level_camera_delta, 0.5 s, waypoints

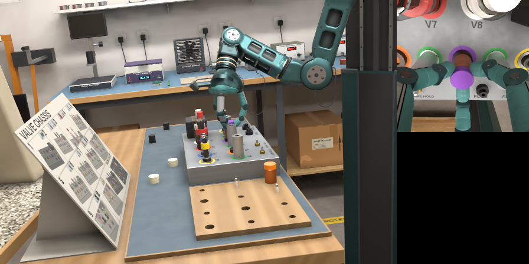R 56 338 1309, 0 100 0, 42 0 91, 23, tips 0 -20 152, 16 9 152, -17 10 152. Base. Camera 452, -3 26 96, 99 10 0

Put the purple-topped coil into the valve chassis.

R500513500500500500486t500520490i474485483m524486484 B501500500
